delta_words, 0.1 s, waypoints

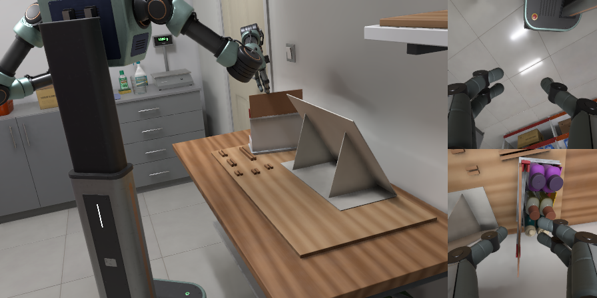R 137 367 1729, 19 98 5, -18 -2 98, 39, tips 0 -29 146, 12 28 146, -12 28 146. L -665 451 1740, 0 100 0, -29 0 -96, 49, tips 0 34 146, 12 -33 147, -12 -33 147. Base. Camera 667, -3 34 94, 99 10 0

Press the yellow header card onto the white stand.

R left 44 up 20 near 31 tipnear 1 ccw 6 close 1t500500500i500500500m500500500 L near 1 tipaway 0 open 1t500501500i500500500m500500500 B500500500
